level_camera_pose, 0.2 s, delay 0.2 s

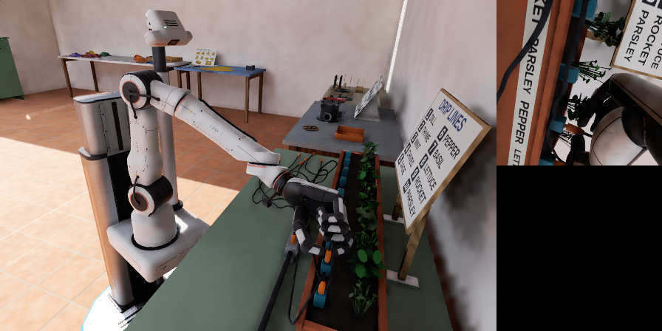R 196 457 507, 5 41 -91, 100 -1 4, 3, tips 24 49 154, 26 85 156, 9 61 103, -14 56 91, -30 54 82. Base. Camera 1420, 1 43 90, 100 -3 0
R549614377505541409600499504003t500500500i500500500m500500500r500500500l500500500 B500500500

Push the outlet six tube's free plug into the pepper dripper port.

R550611376504546411600500504004m500501502r500501502l501501503
